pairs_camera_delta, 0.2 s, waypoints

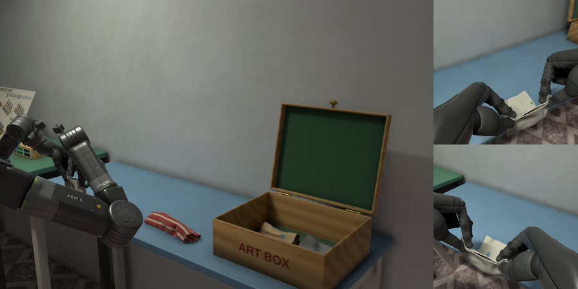R -433 123 1487, -38 81 44, 58 -15 80, 0, tips 14 40 125, 24 50 126, 2 50 126, -10 43 56, -22 42 51. L -504 109 1546, 30 95 -10, -69 14 -71, 0, tips 15 -39 126, 26 -48 125, 9 -51 127, -10 -43 56, -22 -42 51. Base. Camera 615, -1 -97 -25

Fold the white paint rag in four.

R: position x=+8 y=+6 z=+8 rotation rx=-1.2 ry=-0.2 rz=+0.9 thumb thumb_x=+4 thumb_y=+25 thumb_z=-11 index index_x=-4 index_y=-13 index_z=-5 middle middle_x=+3 middle_y=-12 middle_z=-7 ring ring_x=+0 ring_y=+0 ring_z=+0 little little_x=+0 little_y=+0 little_z=+0 | L: position x=+7 y=+6 z=+9 rotation rx=-1.6 ry=-0.3 rz=+1.2 thumb thumb_x=+2 thumb_y=-27 thumb_z=-11 index index_x=-5 index_y=+11 index_z=-4 middle middle_x=-4 middle_y=+13 middle_z=-7 ring ring_x=+0 ring_y=+0 ring_z=+0 little little_x=+0 little_y=+0 little_z=+0
